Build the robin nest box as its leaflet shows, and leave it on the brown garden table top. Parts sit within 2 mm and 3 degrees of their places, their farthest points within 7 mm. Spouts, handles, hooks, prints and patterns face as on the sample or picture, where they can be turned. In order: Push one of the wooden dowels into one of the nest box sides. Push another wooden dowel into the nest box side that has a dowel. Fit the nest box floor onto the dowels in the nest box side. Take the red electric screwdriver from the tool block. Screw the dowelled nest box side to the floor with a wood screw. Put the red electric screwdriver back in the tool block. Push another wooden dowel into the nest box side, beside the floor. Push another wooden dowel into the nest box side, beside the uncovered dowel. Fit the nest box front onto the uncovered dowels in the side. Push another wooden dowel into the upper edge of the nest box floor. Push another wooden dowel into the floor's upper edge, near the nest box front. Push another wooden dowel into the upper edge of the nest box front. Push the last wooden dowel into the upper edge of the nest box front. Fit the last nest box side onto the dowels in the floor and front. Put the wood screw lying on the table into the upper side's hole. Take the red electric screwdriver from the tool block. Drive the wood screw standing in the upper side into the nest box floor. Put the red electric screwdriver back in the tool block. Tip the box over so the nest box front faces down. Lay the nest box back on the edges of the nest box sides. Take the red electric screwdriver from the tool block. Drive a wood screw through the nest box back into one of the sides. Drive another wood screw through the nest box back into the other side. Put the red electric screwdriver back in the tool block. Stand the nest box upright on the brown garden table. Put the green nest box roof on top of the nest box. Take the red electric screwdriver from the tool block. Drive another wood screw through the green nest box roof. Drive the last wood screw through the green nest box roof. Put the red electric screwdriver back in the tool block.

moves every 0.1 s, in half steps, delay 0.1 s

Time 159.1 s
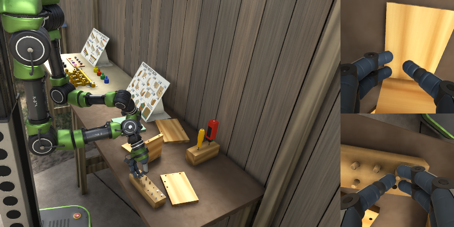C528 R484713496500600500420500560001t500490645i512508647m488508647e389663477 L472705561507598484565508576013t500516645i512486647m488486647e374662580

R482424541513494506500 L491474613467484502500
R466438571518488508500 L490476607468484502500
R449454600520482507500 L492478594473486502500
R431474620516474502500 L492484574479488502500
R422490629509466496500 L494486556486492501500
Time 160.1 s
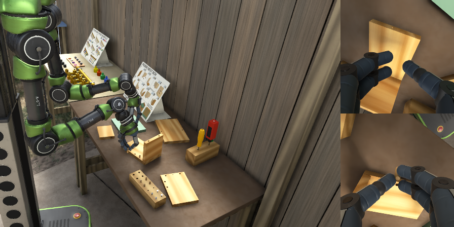C528 R468704533500600506405498531001t500490645i512508647m488508647e388663476 L469699585509592462555527579013t500516645i512486647m488486647e371662585

R551542598489482500500
R540544564493490503500
R524544534
R509534512
hold
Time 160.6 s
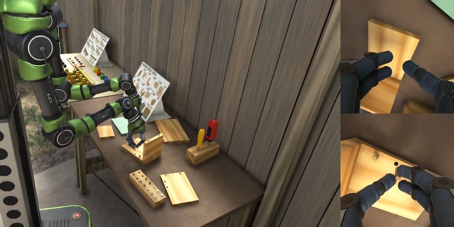C528 R475713549500600499402500522001t500490645i512508647m488508647e400662488 L470699585509592462555527579013t500516645i512486647m488486647e371662585

hold
hold
hold
hold
hold
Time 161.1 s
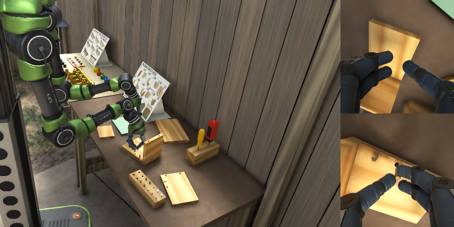C528 R475715549500600500402500521001t500490645i512508647m488508647e400661489 L470699585509592462555527579013t500516645i512486647m488486647e371662585

hold
L499498496
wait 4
R499504498501500497500
R499512496502500495500
R499518496
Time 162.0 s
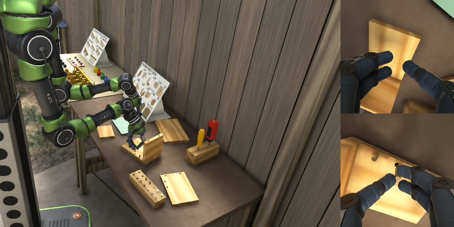C528 R475715549500600500402500521001t500490645i512508647m488508647e400661489 L470699584509592462555527579013t500516645i512486647m488486647e371662585

R499520496502502495500
R499520498503502497500
R499520498
R499516498
hold
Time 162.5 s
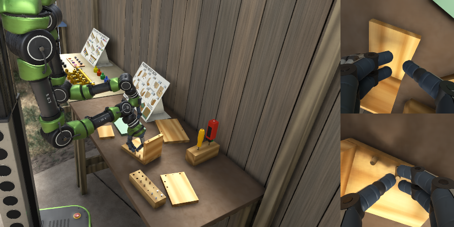C528 R476719549503600501403502522001t500490645i512508647m488508647e399662488 L470699584509592462555527579013t500516645i512486647m488486647e371662585

hold
hold
Ri500499500
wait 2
Ri500499500
Rt500499500i500501500m500501500
Rt500497500i500502500m500503500
Rt500496500i500504500m500504500
Rt500496500i500505500m500505500
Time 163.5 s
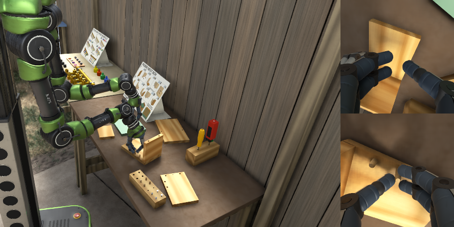C528 R476720549503600501403502522004t500488645i512510647m488509647e399662487 L470699584509592462555527579013t500516645i512486647m488486647e371662585

Rm500505500
hold
R497496499
R497486499
R496474500
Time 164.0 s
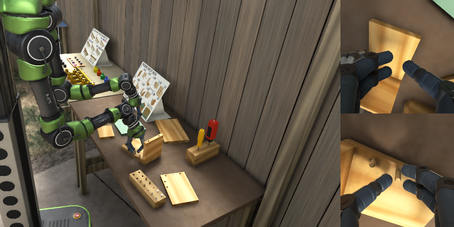C528 R476720549503600501403502522012t500485645i512514647m488515647e399662487 L470699584509592462555527579013t500516645i512486647m488486647e371662585

R491468499
R483472500499498503500
R474484499498498505500
R470500501
R474516499498500505500
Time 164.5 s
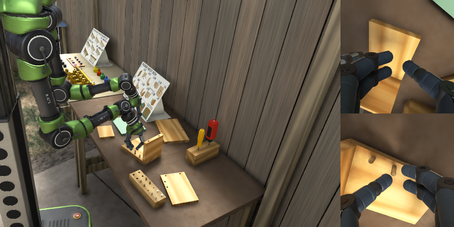C528 R473716549502600501402501522012t500485645i512514647m488515647e398662487 L470699584509592462555527579013t500516645i512486647m488486647e371662585

R485528500
R491532499
R495532498
R493528498
hold
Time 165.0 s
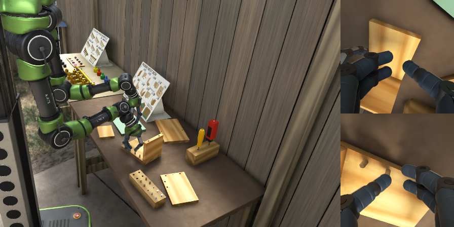C528 R472718549501600500402501522014t500484645i512514647m488515647e398662487 L470699584509592462555527579013t500516645i512486647m488486647e371662585

hold
hold
R493498498t500496502i500506500m500505500 L488498518495496498500
R489478500500498504500t500485502i500514500m500513500 L474496538490490495500
R479462512500494504500t500474501i500521499m500521500 L455492567482484492500
R467452530501488502500t500466499i500525500m500525500 L442488587476480488500
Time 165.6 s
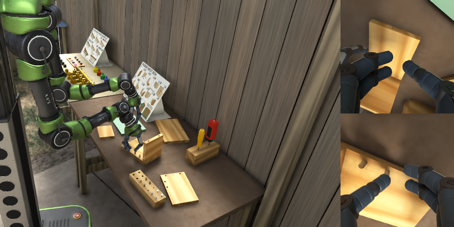C528 R471718549501600500402501522022t500480646i512520647m488520647e398662487 L468699586511591460554528579013t500516645i512486647m488486647e369662585

R446458554500480500500t500473499i500527500m500527500 L429488603471476488500
R428472573500474500500t500481499i500524499m500524499 L424488612469474486500
R416484587500470500500i500516499 L422488614468472485500
R409490596500466500500t500496500i500508499 L423488616468472485500
R406492599500464500500m500503500 L425490615470472484500
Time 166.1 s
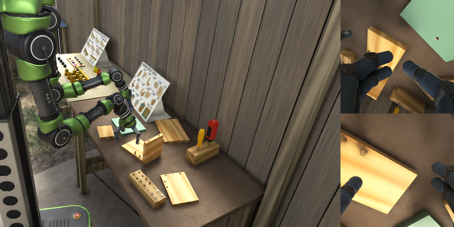C528 R461712559500600500400500509096t500442645i512555647m488555647e397662488 L456697605525581447545539580013t500516645i512486647m488486647e359663583

R404492600501464502500 L424490614471474486500
R402492601501464502500 L431492602473476487500
R402494601501464502500 L438490589476478488500
R403494598502464499500 L451492571481482490500
R408496594502466499500 L461494554484486493500
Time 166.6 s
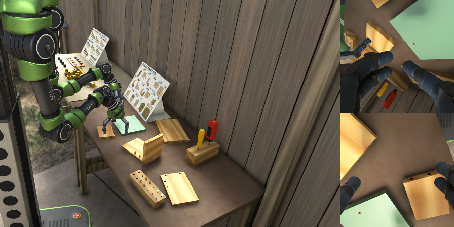C528 R443710578500600499401500486100t500441645i512558646m488558647e396661494 L443695625543566438536550579013t500516645i512486647m488486647e358663580

R421508578502470499500 L475496534
R441524558501478502500
R464536535
R481540516
R493532505
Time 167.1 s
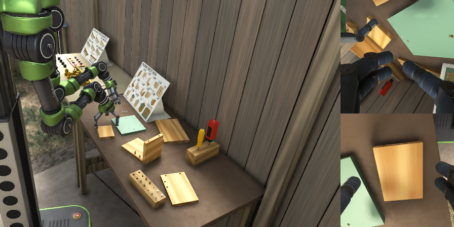C528 R429713592501600499405500468100t500441645i512558646m488558647e395659502 L438694633548560437532555577013t500516645i512486647m488486647e360663581

hold
hold
hold
hold
hold
hold
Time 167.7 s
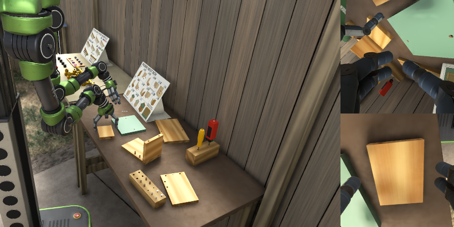C528 R428717593500600500406500467100t500441645i512558646m488558647e395659502 L438694633548561437532555577013t500516645i512486647m488486647e360663581

R499498496 L499498496
hold
hold
R499498496 L499498496
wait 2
R499518498
R499534498502498499500
R499546498
R499546498
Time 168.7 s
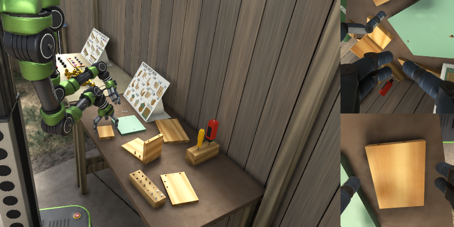C528 R428720593500600500406500467100t500441645i512558646m488558647e395659502 L438694632548561437532555577013t500516645i512486647m488486647e360663581

R499540496
R499532498
R499520496500500500500
hold
hold
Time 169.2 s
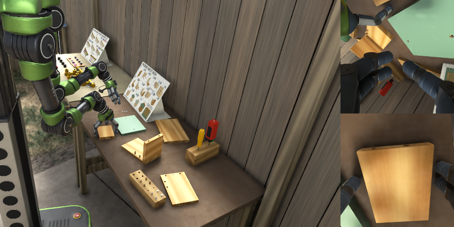C528 R428727593500600500406500466100t500441645i512558646m488558647e395659502 L438694632548561437532555577013t500516645i512486647m488486647e360663581

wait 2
Rt500509500i500491500m500492500
R497498499t500512500i500487500m500488500
Rt500512500i500488500m500488500
Rt500503500i500497500m500498500
Rt500515499i500489500m500491500
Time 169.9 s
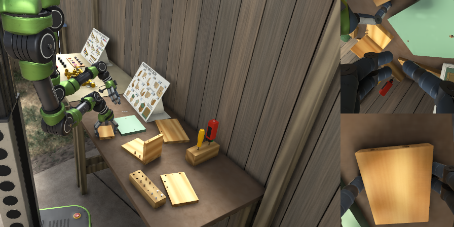C528 R428727593500600500406500466082t500450645i512549646m488549647e395659503 L438694632548561437532555577013t500516645i512486647m488486647e360663581

R499498498t500528497i500479499m500480499
Rt500534495i500473498m500474498
Rt500532495
Rt500535493i500469496m500470496
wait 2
R499484498 Lt500508500i500491500m500491500
R499468498 Lt500511500i500489500m500489500
R502446493501506504500 Lt500509500
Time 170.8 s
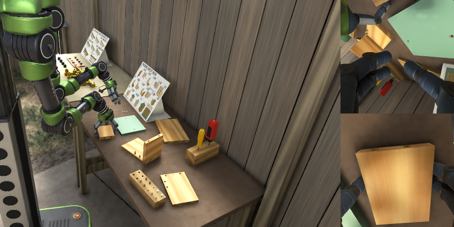C528 R428726593500600500406500466079t500453645i512549646m488549647e395659503 L438694632548561437532555577021t500520645i512482647m488482647e360663581

R505434490504514509500 Li500495500m500495500
R513442478508528520500
R520460469512540530500
R521476462515552537500t500534494m500471497
R520482458516558541500
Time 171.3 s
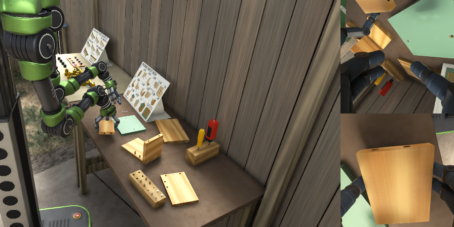C528 R430716590490599505402491480079t500453645i512549646m488549647e396660501 L438694632548561437532555577035t500527645i512475647m488475647e360663581

R516482459515560544500
R513480463516560545500
R510480466516558545500
R507478467516558547500
R504476471516558547500
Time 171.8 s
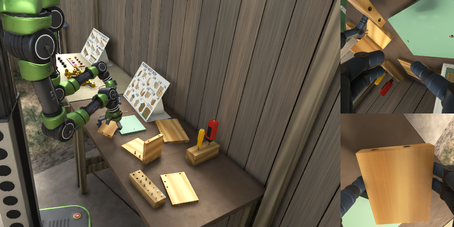C528 R433713583465590526410460519079t500453645i512549646m488549647e398661495 L438694632548561437532555577035t500527645i512475647m488475647e360663581

R502472471515558548500
R499470475513558551500
R498468477513556551500
R495468481513556551500
R493466483512554553500 L499498498
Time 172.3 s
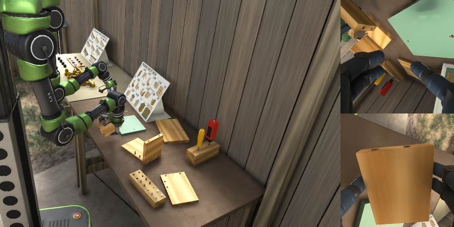C528 R433707580453575547437434541079t500453645i512549646m488549647e399661490 L438694632548561437532555577035t500527645i512475647m488475647e360663581

R492466486512554553500
R493464488510554554500
R494464490509552555500
R494464491509552557500
R496462495507552557500
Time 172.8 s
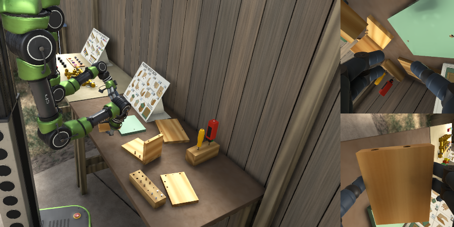C528 R431700578451551571487415552079t500453645i512549646m488549647e397662485 L438694632548561437532555577035t500527645i512475647m488475647e360663581

R497464497506550558500
R499464498506550558500
R502466499504548561500
R506466500504548561500
R509468501503548561500 L500498496497500499500
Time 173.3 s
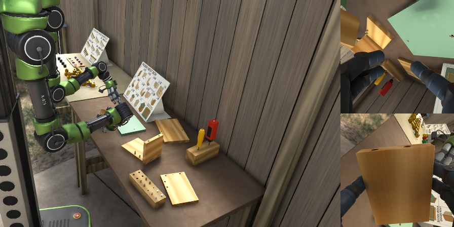C528 R432693578460533586532418547079t500453645i512549646m488549647e395662482 L438694632548561437532555577035t500527645i512475647m488475647e360663581

R513468501501546562500 L503500481487500501500
R517468504500546560500 L509502462475502501500
R523468504498546561500 L515504438458502503500
R525468503499546563500 L520502419444502505500
R531468503499544563500 L522496408432502507500
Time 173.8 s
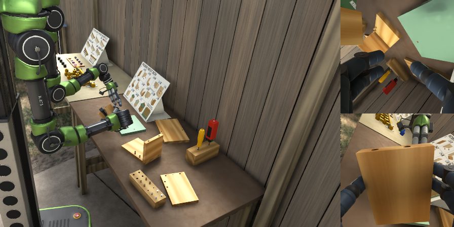C528 R435687579478521595574440531079t500453645i512549646m488549647e392663479 L440694626548551429533565569035t500527645i512475647m488475647e360663582

R535466501499544563500 L520490402426502508500
R541464501497542563500 L517484405423500511500
R545462500497542563500 L515480408423500513500
R551458499498542565500 L511474414423500517500
R555452498500542565500 L508472417423502517500
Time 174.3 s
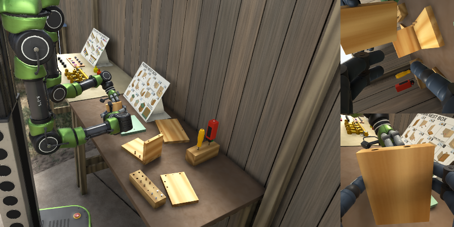C528 R444680580498519598597478507079t500453645i512549646m488549647e391663478 L444692608546514412528591529035t500527645i512475647m488475647e361663583

R560446494502542566500 L505468425424502519500
R565438490504542565500 L505468429424502521500
R571428483507540566500 L503466437425502523500
R574416480509540565500 L502464439426502525500
R577402472513538566500 L500464446427504527500
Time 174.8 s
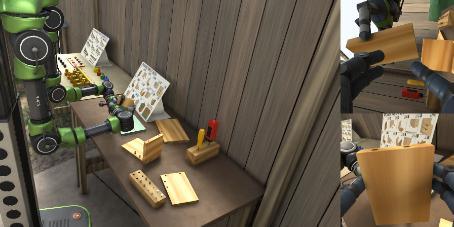C528 R457669579516522596596521480079t500453645i512549646m488549647e390663477 L446685594546475415516597480035t500527645i512475647m488475647e361663583

R577392467516536562500 L500464451427504529500
R570392464517530555500 L500466455427506529500
R559400464518526545500 L501466459427506529500
R543418468515520533500 L501468463427508529500
R531436475511514523500 L501468465429508528500
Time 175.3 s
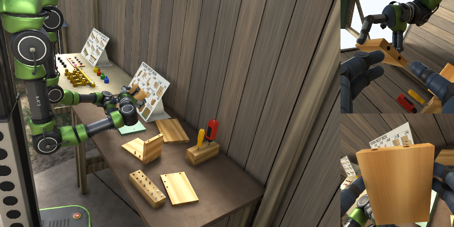C528 R471650573527522594575557465079t500453645i512549646m488549647e392663478 L447677586551445433499577436035t500527645i512475647m488475647e359663581

R517458483508508514500 L503468469429510528500
L504470471429512528500
L507470474427514527500
L509470475427514527500
L514470475426514525500
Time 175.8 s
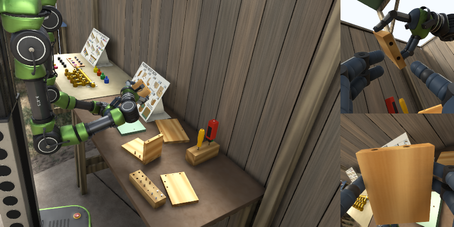C528 R474644571530521593568564464079t500453645i512549646m488549647e393663478 L448671581558429460483537409035t500527645i512475647m488475647e355662580

L520470475430516523500
L525470475435514519500
L525474475442514516500
L524478478453510512500
L521484481465508509500
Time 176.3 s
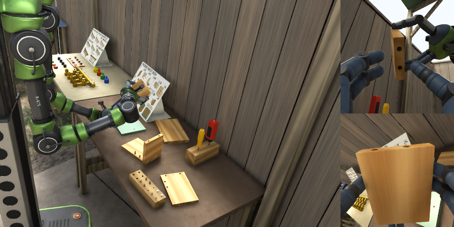C528 R474644571530521593568564464079t500453645i512549646m488549647e392663478 L453665577565425487472492404035t500527645i512475647m488475647e351662581

L514490486479506506500
hold
hold
L499498498498500501500
hold
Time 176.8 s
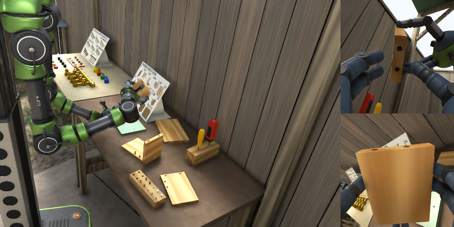C528 R474644571530521593568564464079t500453645i512549646m488549647e392663478 L456664575567426494470479407035t500527645i512475647m488475647e352662582

hold
hold
hold
hold
R498498501 L496498501
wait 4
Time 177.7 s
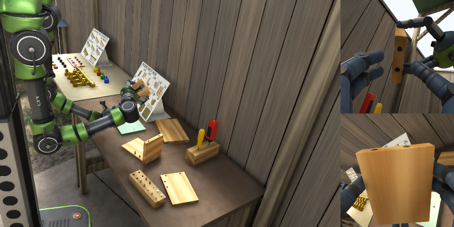C528 R474644571530521593568564464079t500453645i512549646m488549647e393663478 L456664575568426495470479407035t500527645i512475647m488475647e351662582

L511486496499500498500
L524472490
L543452490
L554440490
L561430491
L561428491
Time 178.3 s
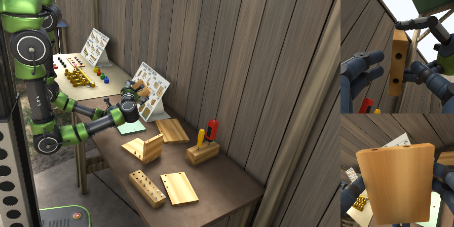C528 R474644571530521593568564464079t500453645i512549646m488549647e393663478 L462657574567426495470479407035t500527645i512475647m488475647e354662583

L557430493
L551438493
L541450495
L531462496
L523472498
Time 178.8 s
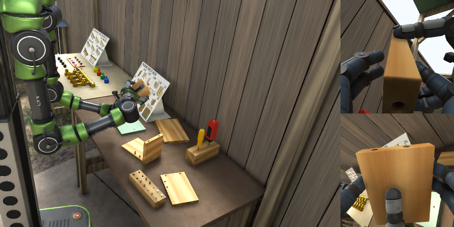C528 R474644571530521593568564464079t500453645i512549646m488549647e393663478 L473645573567426495470479407035t500527645i512475647m488475647e359663584

L514480499
L508486499
hold
hold
hold
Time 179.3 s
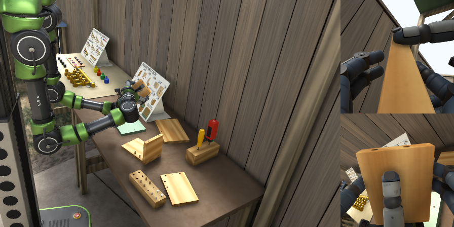C528 R474644571530521593568564464079t500453645i512549646m488549647e393663478 L476642573567426495470479407035t500527645i512475647m488475647e361663584

Lt500496500i500505500m500504500
Lt500488500i500512500m500512500
Lt500491500i500508500m500508500
Lt500489496i500509497m500509497
Lt500497500i500504500m500501500
Lt500491497i500508498m500507498
Lt500479490i500518493m500518493
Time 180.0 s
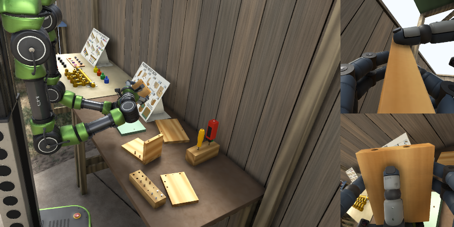C528 R474644571530521593568564464079t500453645i512549646m488549647e393663478 L476642573567426495470479407014t500516645i512484647m488484646e361663584

Lt500468480i500528486m500528487
Lt500470482i500526487m500525488
Lt500472484i500524488m500524489
Lt500474486i500523489m500523490
Lt500475486m500522490
hold
Lt500475487i500522490
Lt500476487m500521491
Rt500526497i500477498m500478498
Rt500509500i500492500m500493500
Rt500499500i500501500m500501500
Rt500498500i500502500m500502500
Rt500497500i500503500m500503500
Rt500496500i500504500m500504500
Rt500492500i500506500m500506500
R496500500t500494500i500503500m500503500
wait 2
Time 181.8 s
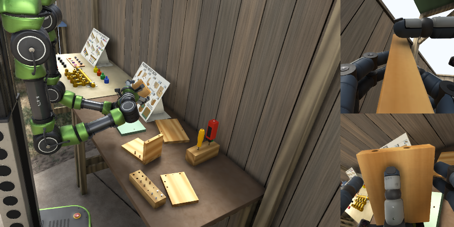C528 R474644571530521593568564464096t500443645i512556646m488556647e392663478 L476642573567426495470479407012t500514644i512485646m488485646e361663584

R497498497
R493496483
R487492466
R478486444
R471482426
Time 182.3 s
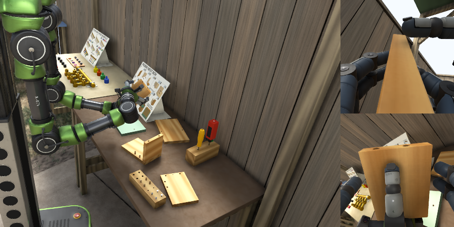C528 R473643568530521593568564464096t500443645i512556646m488556647e391663478 L476642573567426495470479407012t500514644i512485646m488485646e361663584

R469480422
R474482429
R481488452
hold
hold
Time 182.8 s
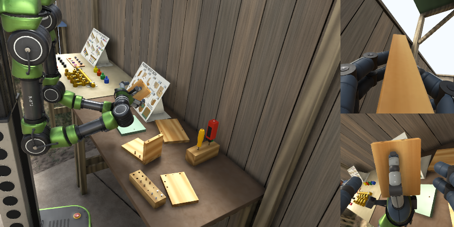C528 R469640555530521593568564464096t500443645i512556646m488556647e384663476 L476642573567426495470479407012t500514644i512485646m488485646e361663584

R497498497
Lt500477488
hold
R499502496501502502500 L497498499504500499500
R501514487502504506500 L492502497511500496500
R504532473505508513500 L489504494524500490500
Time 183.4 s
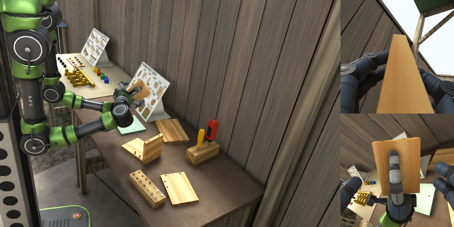C528 R469640555530521593568564464096t500443645i512556646m488556647e383662476 L476642573567426495470479407012t500514644i512485646m488485646e361663584

R509556451506514521500 L482512488539502485500
R513576435509518529500 L475516480554504479500
R517590422509522535500 L471524475564508477500
R519596417511522539500 L469530469570510477500
R520600415511524539500 L470536467572512476500
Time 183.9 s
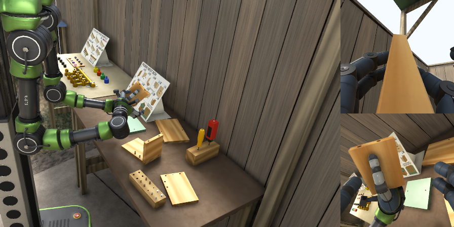C528 R471651546535522591555574462096t500443645i512556646m488556647e377662475 L472644570560424475468506406012t500514644i512485646m488485646e363663584

R519602413512524541500 L469540465574512475500
R519602413511526539500 L469542465574514475500
R519600413512524541500 L469544465574516475500
R519600413511524539500 L472548468571516474500
R520598415511524539500 L473550470571518474500
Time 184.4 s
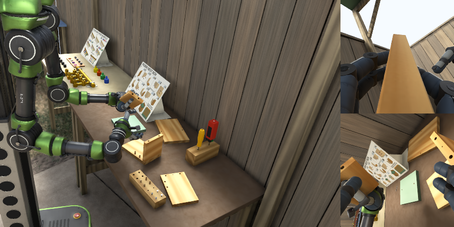C528 R476670529542525587527588461096t500443645i512556646m488556647e372661478 L467652562545438436465554423012t500514644i512485646m488485646e366663586

R519592422509522535500 L476552473571520472500
R516580431508520531500 L477552475571522472500
R512564444508516525500 L479552478571522472500
R509548458505512519500 L481550479571522472500
R504530473503508512500 L485550482570524470500
